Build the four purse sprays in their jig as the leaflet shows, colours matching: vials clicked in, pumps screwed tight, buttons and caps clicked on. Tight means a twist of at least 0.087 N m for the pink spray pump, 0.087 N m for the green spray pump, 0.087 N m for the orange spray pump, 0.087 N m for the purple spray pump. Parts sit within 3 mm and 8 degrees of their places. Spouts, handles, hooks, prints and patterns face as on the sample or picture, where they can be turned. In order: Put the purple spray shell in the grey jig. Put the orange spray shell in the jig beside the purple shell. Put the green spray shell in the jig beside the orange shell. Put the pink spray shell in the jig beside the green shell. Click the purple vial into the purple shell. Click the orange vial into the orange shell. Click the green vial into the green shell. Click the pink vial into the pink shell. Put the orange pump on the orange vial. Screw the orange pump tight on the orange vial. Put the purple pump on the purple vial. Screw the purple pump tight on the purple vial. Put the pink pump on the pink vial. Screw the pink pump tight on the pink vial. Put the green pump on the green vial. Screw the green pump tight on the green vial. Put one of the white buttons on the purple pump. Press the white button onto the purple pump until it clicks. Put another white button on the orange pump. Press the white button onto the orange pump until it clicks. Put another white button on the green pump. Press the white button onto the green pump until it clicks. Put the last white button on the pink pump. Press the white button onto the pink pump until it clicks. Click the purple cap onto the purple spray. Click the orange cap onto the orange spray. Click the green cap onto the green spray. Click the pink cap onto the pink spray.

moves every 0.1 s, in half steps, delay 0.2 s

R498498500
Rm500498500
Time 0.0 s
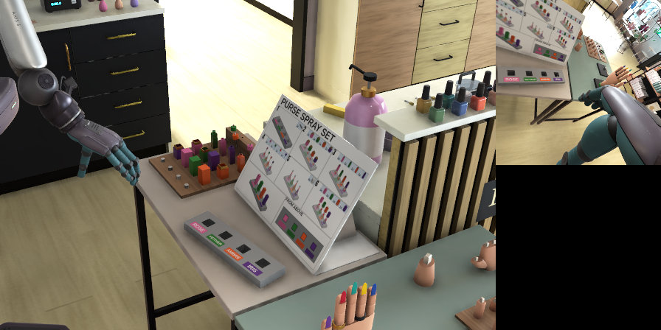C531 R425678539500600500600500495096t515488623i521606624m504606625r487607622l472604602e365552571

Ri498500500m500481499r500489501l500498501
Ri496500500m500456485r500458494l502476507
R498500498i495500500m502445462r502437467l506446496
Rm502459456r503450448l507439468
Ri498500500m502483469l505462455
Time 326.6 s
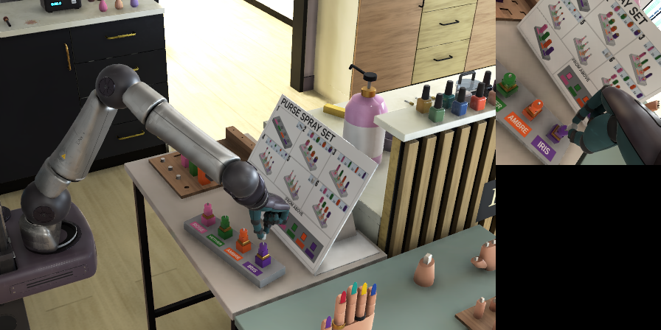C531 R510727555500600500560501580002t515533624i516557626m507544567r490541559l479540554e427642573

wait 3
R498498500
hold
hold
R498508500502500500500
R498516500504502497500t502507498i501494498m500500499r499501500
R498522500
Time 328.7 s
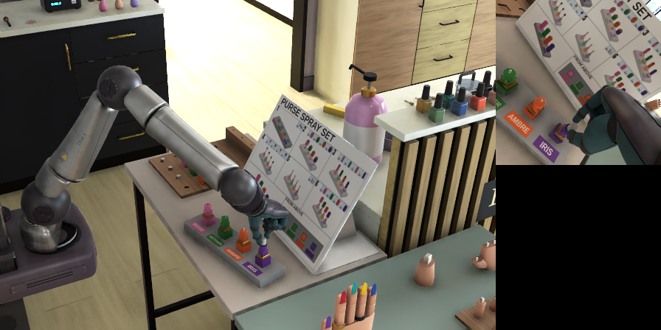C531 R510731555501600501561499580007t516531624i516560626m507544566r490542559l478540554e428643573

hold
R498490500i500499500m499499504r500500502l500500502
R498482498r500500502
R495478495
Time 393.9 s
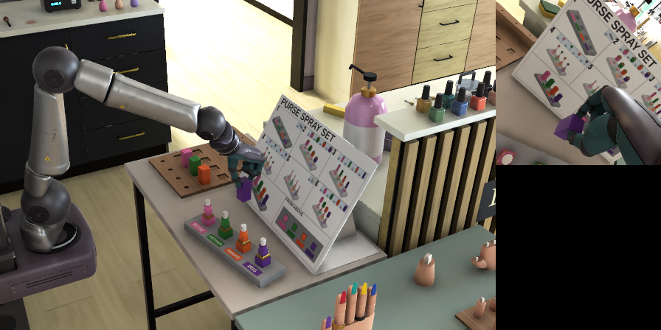C531 R498716592500600500579500562010t515530624i515565625m507545562r490542556l478542551e398629563

R539484368500492500500
R537494370
R531504390500496500500
R522516418500496500500
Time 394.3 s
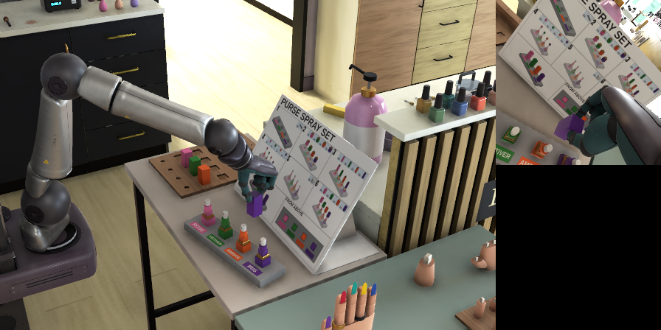C531 R505713570500600500576500565010t515530624i515565625m507545562r490542556l478542551e404631558

R513518451
hold
R500506492
hold
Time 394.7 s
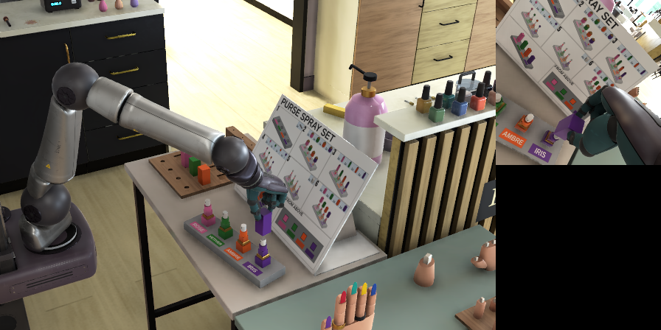C531 R510715555500600500574500567010t515530624i515565625m507545562r490542556l478542551e411634553

hold
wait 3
R496498503
hold
hold
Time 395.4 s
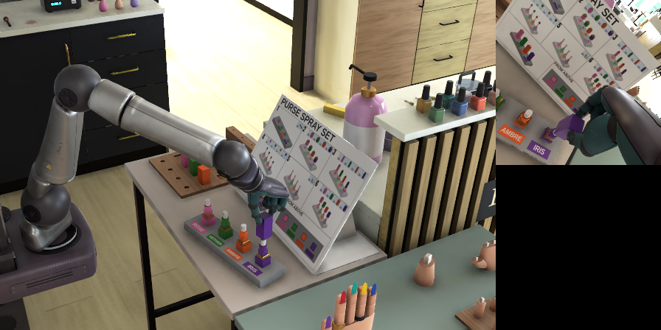C531 R510715554500600500574500567010t515530624i515565625m507545562r490542556l478542551e412634552

hold
hold
R496514499502500498500
R493532497504500497500
R493550497
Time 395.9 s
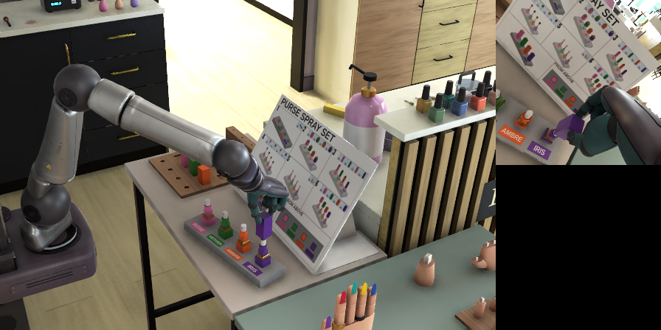C531 R510715554500600500574500567010t515530624i515565625m507545562r490542556l478542551e411634553

R496558499
R498556500
R498550500
R498540498
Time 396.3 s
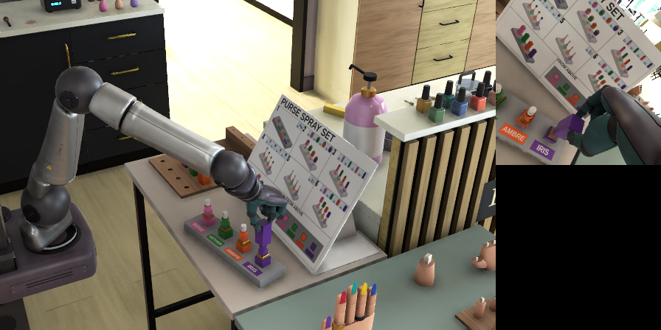C531 R509722554501600502574498567010t515530624i515565625m507545562r490542556l478542551e413635551

R498534498
R498526498
R497524496
R495522497
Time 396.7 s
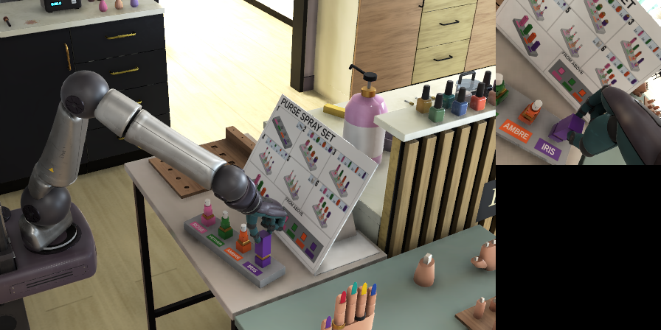C531 R510730554501600502574498567010t515530624i515565625m507545562r490542556l478542551e416636550

R493526497
R495530497t504538481r500501500
R495532497
R495532497
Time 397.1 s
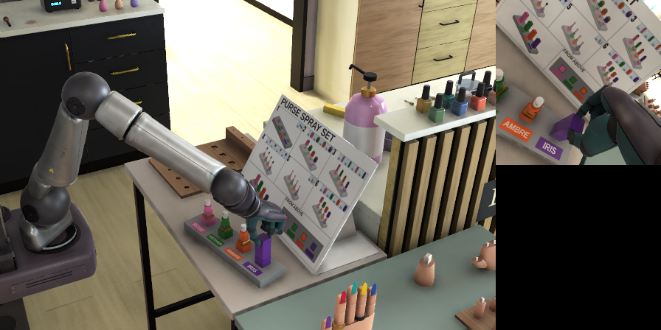C531 R509732554502600502574497567010t515531624i515566625m507545562r490542556l478542551e417637549

R496530499
R496520501
R498512500
R500502502
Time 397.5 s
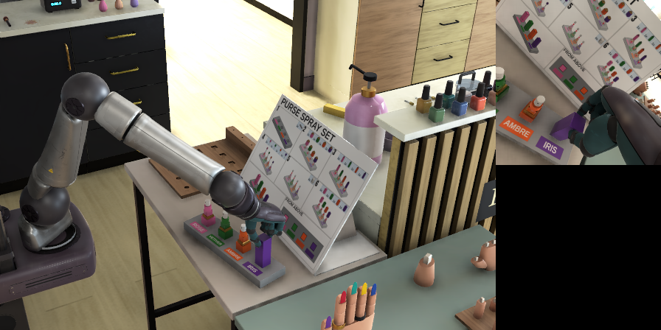C531 R509732554503600502574497567009t515533623i515568625m507545562r490543556l478542551e417637548

R501494504
R501494504
hold
hold
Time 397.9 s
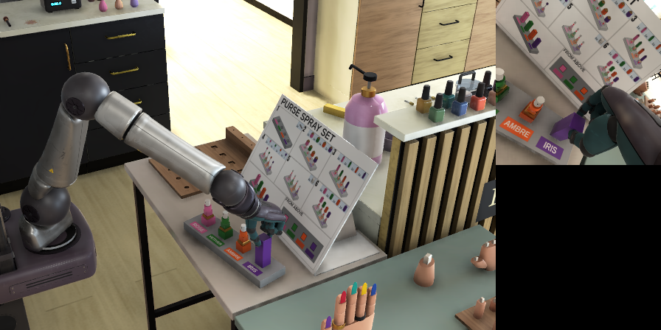C531 R509732554502600502574498567009t515532623i515567625m507545562r490543556l478542551e416637549

R498496500
hold
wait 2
Rt504529488i506468487
R498496500t501510497i502489497
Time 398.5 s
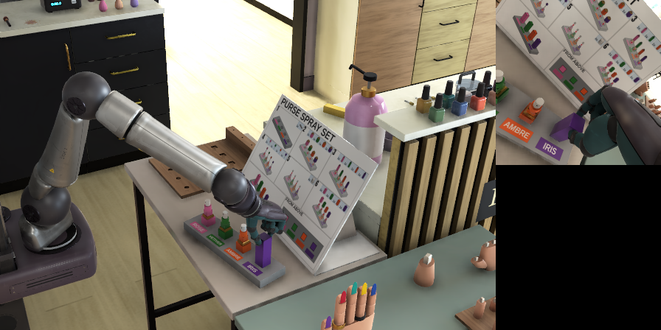C531 R510731554501600501574498567009t515532623i515567625m507545562r490543556l478542551e416637549

R498494500t500499500i500501500
R498490500t500498500i500503500
R498474500t500496500i500505500
R495458507t500489500i500508500m500499505r500498503l501498503
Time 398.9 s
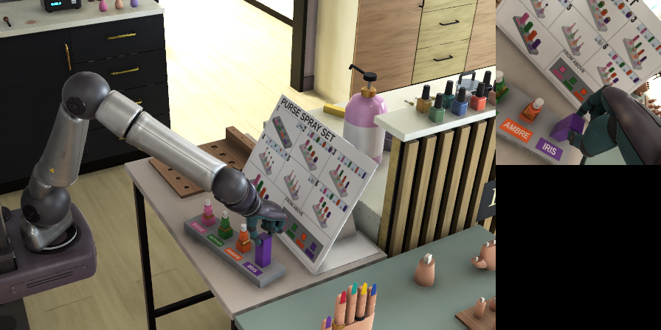C531 R510731554501600501574498567012t515530624i515569625m507545562r490543556l478542551e416637549

R481452536500502500500i500506500m500498507r500497504l501497504
R466456572t500494500i500501500m499499508r500500505l500499504
R452470606500504500500m499500506r500500503l500499502
R445484623t500500501m500500505r500500502l500500502
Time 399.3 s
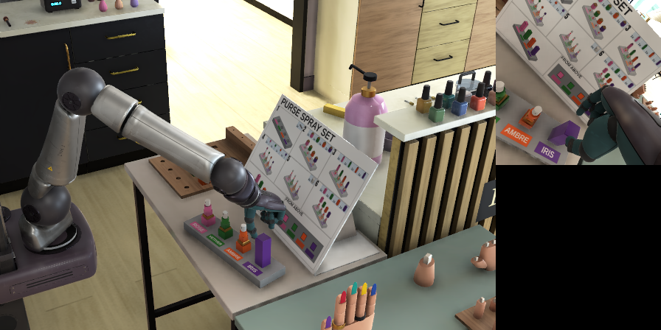C531 R508725557501600502574498567025t515520624i515576625m507544568r490541559l478540554e414635551

R440496630498504500500i500499500m500500502r500500502
R438504631498506500500m500500502r500500502l501500502
R438508631500506500500r500500502
R439510633500506500500r500500502l500500502
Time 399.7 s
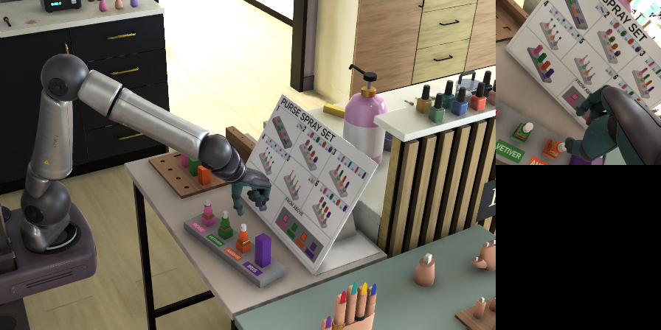C531 R500722577501600501576499565025t514520624i515575625m506543573r490541562l478540556e404631558

R441510632500506500500r500500502l500500502
R441510632500506500500
R440510630500506500500r500499501
R440510630500506500500r500499501
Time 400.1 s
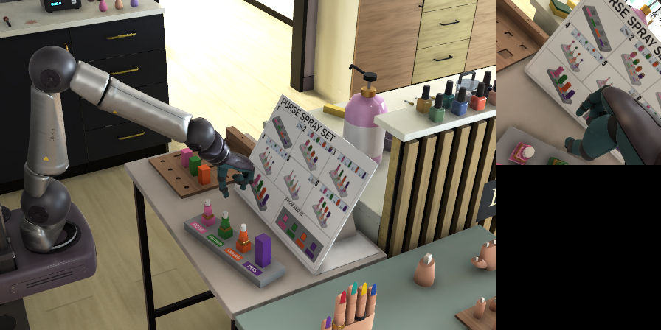C531 R490724599501600500578499562024t514520625i515575625m506543574r490541565l478540559e396628564

R440510630500506500500
R441512632500506500500
R441514632500506500500
R442518630502506500500
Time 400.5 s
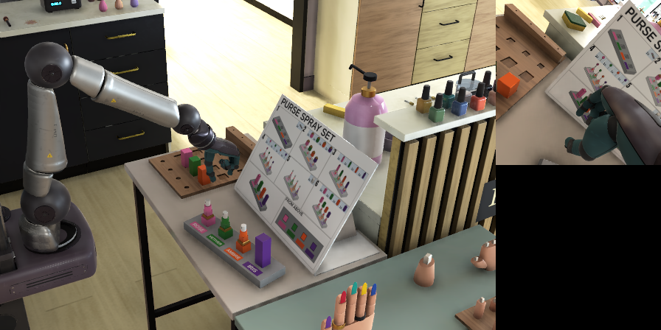C531 R480726621501600500580500560024t514520625i515575625m506543574r490540566l478540559e393628568

R444524626
R446530615502504502500
R457536590
R471534561500502500500
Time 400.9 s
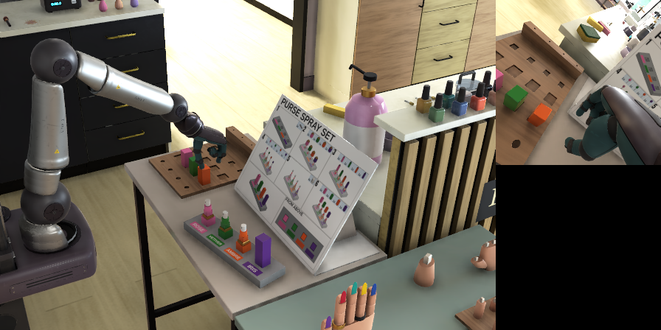C531 R471730642501600500582500558024t514520625i515575625m506543574r490540566l478540559e393629576

R486524529
hold
R498504500
hold
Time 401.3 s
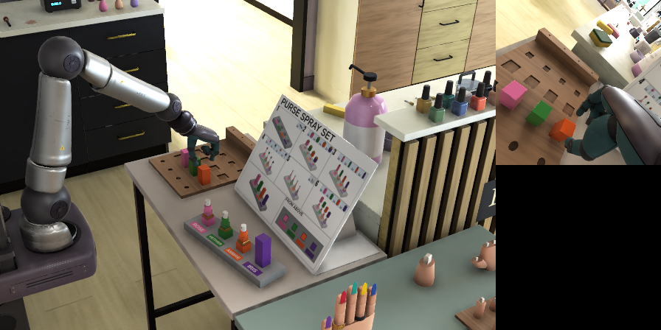C531 R467735652500600500582500557024t515520625i515575625m506543574r490540566l478540559e395630584

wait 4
R499498496
hold
hold
R499512496
R499524496
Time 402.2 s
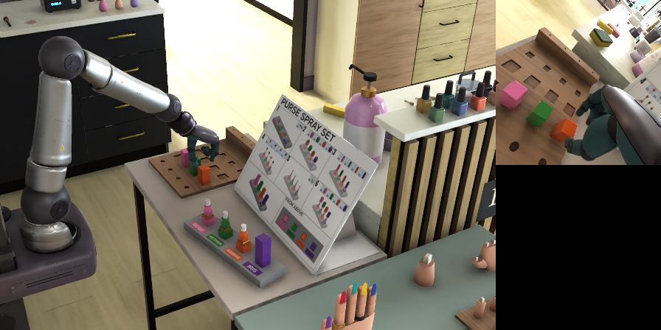C531 R467735653500600500582500557024t514520625i515575625m506543574r490540566l478540559e395631585

R499534496
R499532496
R499522496
R499512496
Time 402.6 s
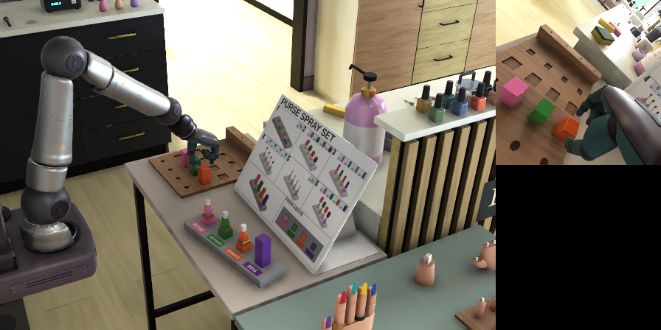C531 R467739652500600500582500557024t515520625i515575625m506543574r490540566l478540559e396631587

hold
hold
hold
Rt500506500i500495500
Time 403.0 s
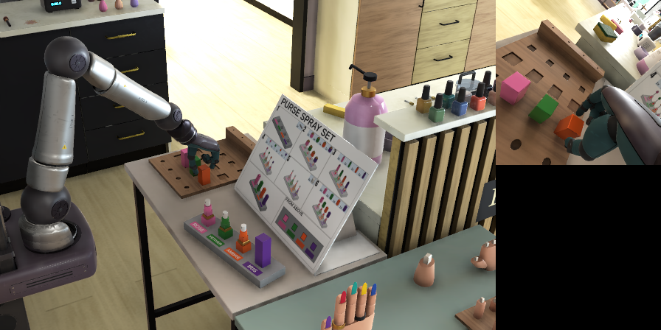C531 R467742652500600500582500557024t514520625i515575625m506543574r490540566l478540559e397632588

hold
Rt500506500
Rt500505500i500495500
Rt500505500
Rt500505500i500495500
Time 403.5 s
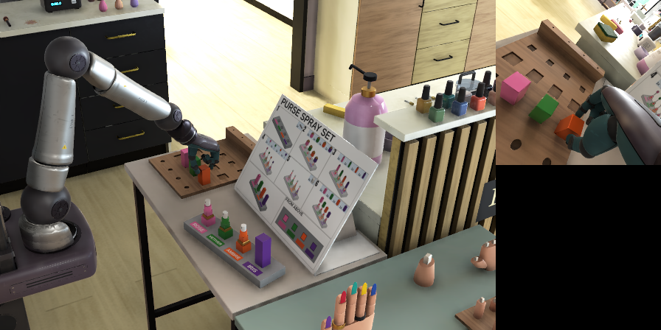C531 R467742652500600500582500557017t515525625i515570625m506543574r490540566l478540559e397632589

Rt500501500i500499500
Rt502516495i503484495m500500498r500500499l501500499
Rt503530487i505470488m500500497r500500497l501500497
Rt505540480i507461480m500500497
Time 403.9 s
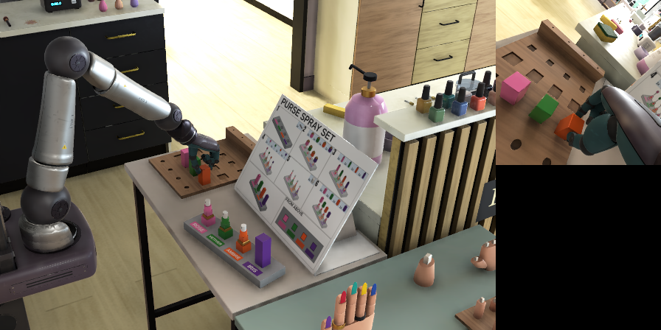C531 R467742652500600500582500557013t515528625i515568626m506543574r490540566l478540559e397632589

R500494498t505538481i506462481m500500497r500500497
R500480498i506461480m500500497r500500497l501500498
R502460491m500500497l501501498
R512442467m500500497r500500497l500500498
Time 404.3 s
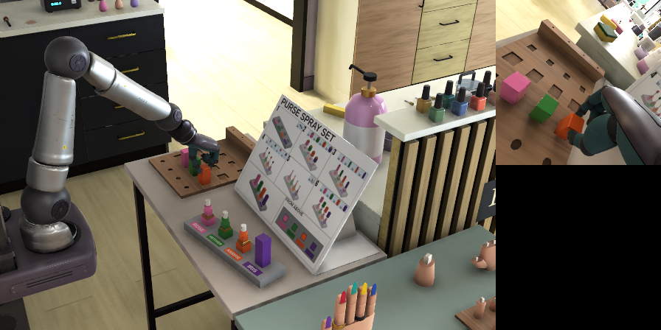C531 R467742652500600500582500557009t515531624i516567625m506543571r490540563l479540556e397632589

R522432436m500500497l500500498
R532432408500498500500m500500497r500501497l500500498
R539440388
R542450375500496502500m500501497r500501498l500501498
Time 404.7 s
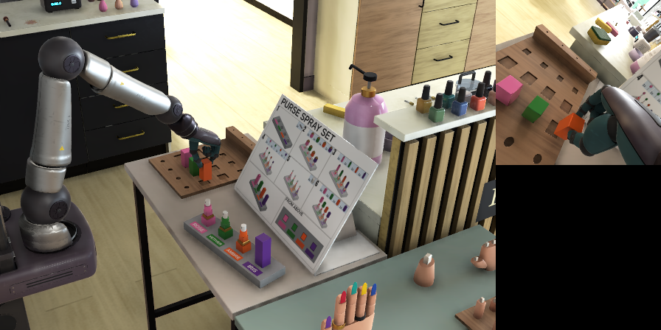C531 R468734648500600500582500557009t515531624i515567625m506544567r490540560l479540554e395630582

R543458371500494502500
R545460371500494500500
R547462370500494500500m500501499r500501499l500501499
R547464370500494498500
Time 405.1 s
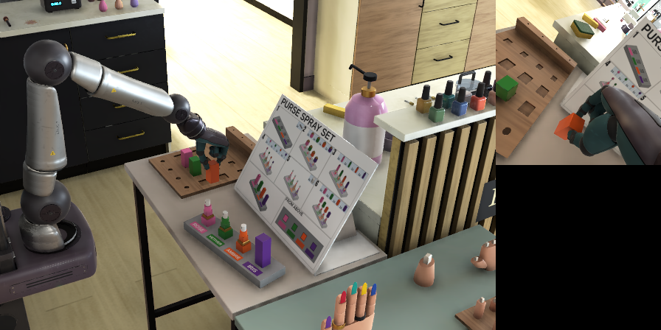C531 R475725629500600500581500558009t515531624i515567625m506544563r490541557l478541552e391628570

R547464368500494500500
R545466369500494500500r499502499
R547466368500494500500
R547470368500494500500
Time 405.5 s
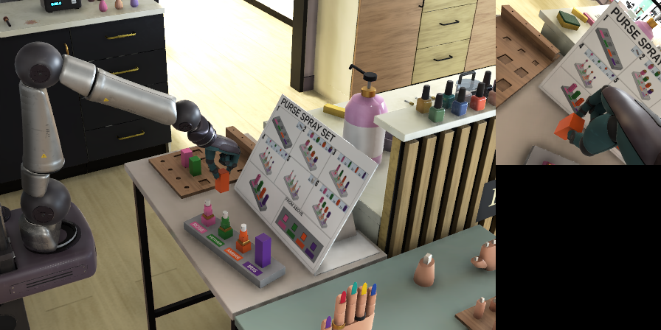C531 R483719608500600500580500560010t515531624i515567625m506545562r490542556l478542551e388627566

R547472368500494498500
R545480371
R541490380500496500500
R532504404
